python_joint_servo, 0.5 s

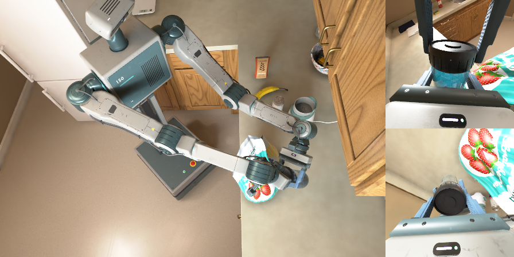R joints 77 -21 29 -161 85 109, 826 122 1201, 19 48 -85, -98 2 -20, 77. L joints 56 5 53 -123 84 -85, 841 138 1143, 34 -78 -52, -93 -19 -32, 72. Torso joints 869. Camera 950 -231 2242, -44 21 -87, 66 74 -15
right.servo_j([1.341, -0.360, 0.502, -2.814, 1.486, 1.906])
right.gripper.move(0.077)
left.servo_j([0.975, 0.094, 0.933, -2.149, 1.465, -1.486])
left.gripper.move(0.072)
torso.move(0.869)

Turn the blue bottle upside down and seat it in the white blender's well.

right.servo_j([1.337, -0.359, 0.506, -2.813, 1.483, 1.958])
right.gripper.move(0.104)
left.servo_j([0.959, 0.095, 0.961, -2.145, 1.449, -1.477])
left.gripper.move(0.062)
